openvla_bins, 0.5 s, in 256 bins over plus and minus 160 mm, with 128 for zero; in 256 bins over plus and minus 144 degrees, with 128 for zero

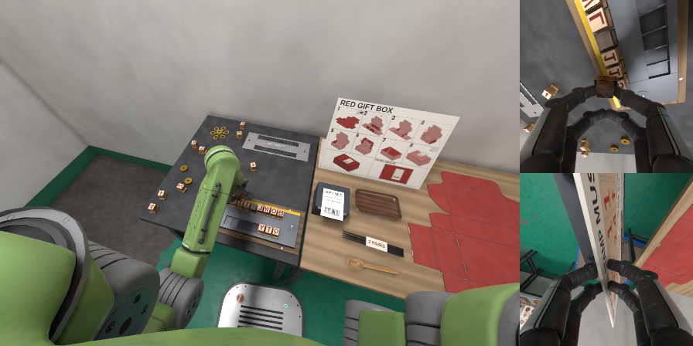R 657 418 224, 34 65 67, 0 -72 70, 0, tips 18 -7 146, 18 7 146, -18 7 146, -18 -6 146. L -96 67 723, -1 35 94, -61 74 -28, 19, tips 18 15 147, 18 -20 147, -18 -6 143, -18 6 143. Base. Head 8 55. Camera 1541, 0 -57 -82

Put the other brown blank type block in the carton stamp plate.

128 128 128 128 128 128 1 128 128 128 128 128 128 128 128 128 128 128 128 164 200 91 126 119 112 8 128 128 128 128 128 128 128 128 128 128 128 128 128 128 128 128 128
